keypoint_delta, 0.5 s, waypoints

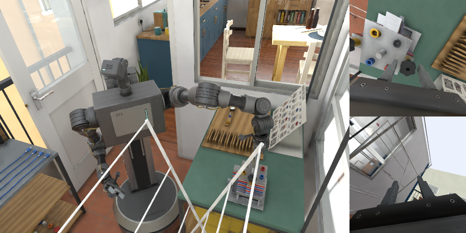R -369 1077 799, 45 -56 -70, -73 -68 7, 50. L 346 903 858, 0 100 0, 20 0 98, 54. Base. Camera 1862, -4 59 80, 100 6 0

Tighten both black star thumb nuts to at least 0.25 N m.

R500500500 L492472479490501502509500499 B500500500
